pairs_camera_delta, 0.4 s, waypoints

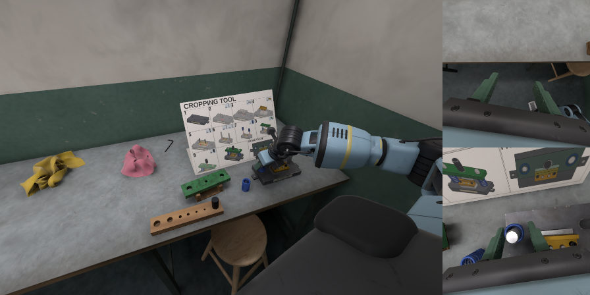R 170 73 695, -18 45 87, 91 -27 32, 44. L -469 284 287, -5 40 92, 99 -6 8, 68. Base. Head -32 39. Camera 547, 0 -78 -63

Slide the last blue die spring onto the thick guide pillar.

R: position x=+0 y=-8 z=-6 rotation rx=+0.0 ry=+0.1 rz=-0.1 | L: position x=+0 y=+0 z=+0 | base forward=+0 left=+0 turn_left=+0.0
